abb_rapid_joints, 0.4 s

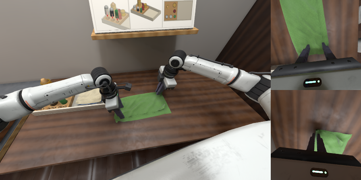R joints 55 58 -60 104 70 -83 140, 482 -295 823, 16 8 -98, -98 17 -14, 10. L joints 77 13 -90 90 -99 78 -23, 425 -39 817, -3 -17 -99, -98 17 0, 56. Torso joints 339. Base. Head -19 49. Camera 144 -25 1305, 62 -21 -75, -32 -95 0
T_ROB_R: MoveAbsJ [54.7,58.4,-60.3,103.8,70.3,-82.9,139.7], vmax, fine, tool0;
T_ROB_R: g_MoveTo 9.5;
T_ROB_L: MoveAbsJ [76.7,13.1,-90.0,90.2,-99.2,77.9,-23.1], vmax, fine, tool0;
T_ROB_L: g_MoveTo 55.6;
Set_torso [338.6];
Set_base [0.0,0.0,0.0];
Set_head [-18.8,48.7];

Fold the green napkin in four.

T_ROB_R: MoveAbsJ [55.8,56.3,-60.2,100.0,70.4,-83.4,137.7], vmax, fine, tool0;
T_ROB_R: g_MoveTo 29.5;
T_ROB_L: MoveAbsJ [77.8,13.4,-89.2,91.0,-98.1,79.1,-22.7], vmax, fine, tool0;
T_ROB_L: g_MoveTo 50.6;
Set_base [0.1,0.1,0.0];
Set_head [-18.7,48.7];
